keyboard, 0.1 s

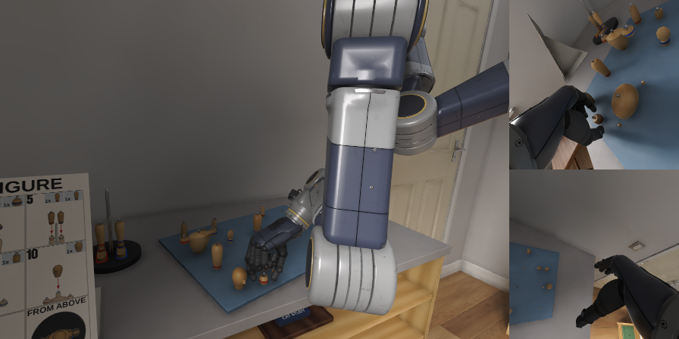R 323 25 835, 0 100 0, -19 0 98, 96, tips 15 -12 123, 21 106 124, 4 106 125, -13 107 122, -28 104 102. L 36 366 550, -5 99 -15, 97 9 21, 18, tips 15 -23 124, 15 -70 125, 6 -43 74, -10 -41 66, -21 -39 60. Base. Camera 394, 1 22 97, 100 -4 0

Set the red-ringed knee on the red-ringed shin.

L> x1
